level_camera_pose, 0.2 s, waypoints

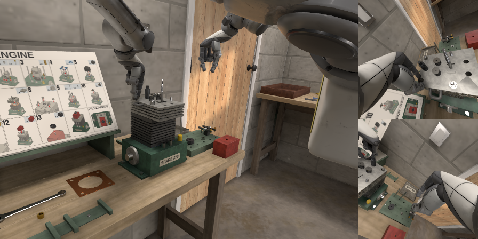R 117 70 929, 0 100 0, -73 0 69, 11, tips 15 31 134, 16 70 135, 7 47 80, -11 44 71. L -140 166 809, -1 100 0, -14 0 -99, 6, tips 16 -34 134, 17 -66 135, 7 -47 71, -11 -45 62. Base. Camera 422, 2 29 96, 100 -6 0
R529518482500600500427500569011t500500500i500500500m500500500r500500500 L465542452499600500486500401006t500500500i500500500m500500500r500500500 B500500500

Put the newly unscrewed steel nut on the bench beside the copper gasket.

Rt500501500i500499500r500500499 L465542453500600500476500403003t501497501m500501509r500502509
